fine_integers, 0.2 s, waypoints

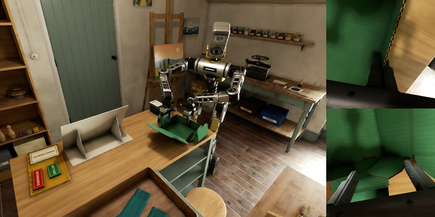R 552 -139 83, 4 0 -100, 100 -8 4, 87. L 424 -5 48, -1 -2 -100, -100 8 1, 3. Base. Camera 1580 475 845, -74 -46 -48, -55 84 4
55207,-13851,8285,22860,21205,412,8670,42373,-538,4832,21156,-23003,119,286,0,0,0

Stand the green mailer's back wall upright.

53044,-13620,8486,23011,21348,119,7789,42697,-552,4250,21465,-22783,175,27,-1,-1,0
